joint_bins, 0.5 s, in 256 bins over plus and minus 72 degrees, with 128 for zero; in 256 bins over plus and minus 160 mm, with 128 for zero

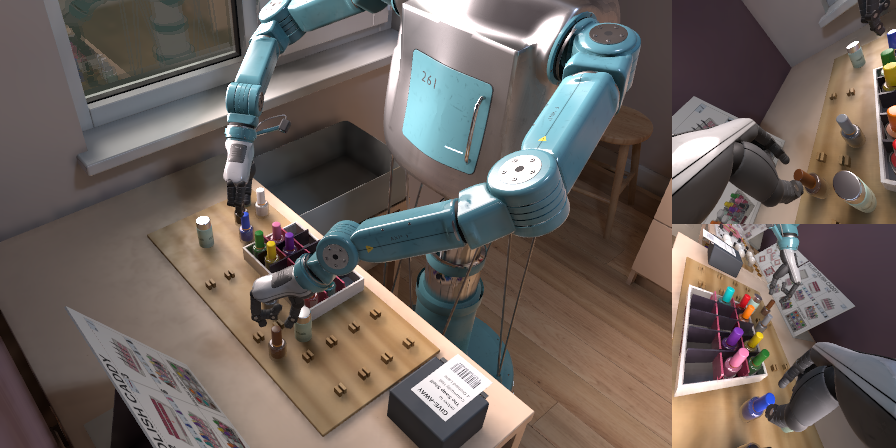R joints 36 59 -57 107 57 -40 3, 446 -241 105, 4 3 -100, 76 65 5, 16, tips 15 25 124, 15 69 126, 7 43 74. L joints 80 22 -109 71 68 -25 25, 576 67 105, 4 -3 -100, -77 64 -5, 17, tips 15 -24 125, 15 -69 126, 6 -43 74. Torso joints 397. Base. Camera 947 677 922, -49 -59 -64, -78 63 1

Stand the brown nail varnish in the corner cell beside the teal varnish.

125 124 126 121 126 133 125 15 128 133 128 129 120 128 128 128 128 128 128 128 128 128 128 128 44 128 128 128 128 128 128 128 128 128 128 128 128 128
